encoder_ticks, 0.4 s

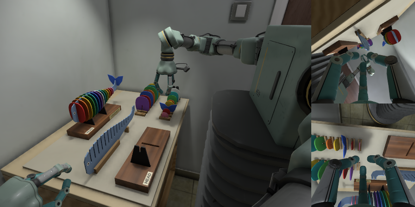R joints 81 60 -74 120 132 -122 36, 419 -297 175, 0 1 -100, 43 90 1, 23, tips 0 -19 146, 17 10 147, -17 10 147. L joints 62 46 -72 58 -61 90 -34, 562 217 119, 0 -93 -36, 100 0 0, 23, tips 0 20 147, 17 -10 147, -16 -9 147. Torso joints 327. Base. Camera 252 441 472, 25 -86 -43, -96 -29 1
2973,2732,1205,3408,3554,660,2460,23,0,-19,146,17,10,147,-17,10,147,2755,2571,1233,2712,1356,3076,1656,23,0,20,147,17,-10,147,-16,-9,147,327,0,0,2048

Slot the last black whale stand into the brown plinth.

2873,2871,1322,3292,3545,629,2057,23,0,-19,146,17,10,147,-17,9,146,2755,2570,1233,2711,1356,3077,1656,23,0,20,147,17,-10,147,-17,-10,147,327,0,0,2048
